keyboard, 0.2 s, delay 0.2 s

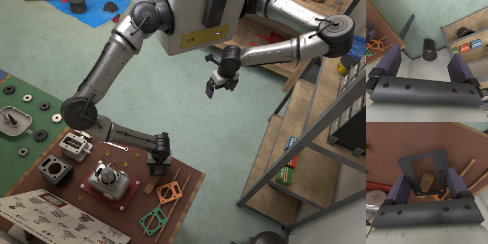R 22 1111 484, 0 100 0, 100 0 0, 73. L 250 845 709, 0 100 0, 90 0 44, 94. Base. Camera 1164, 10 84 54, 99 -12 0

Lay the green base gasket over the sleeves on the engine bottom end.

R> a5 f17 w8 q3 x2
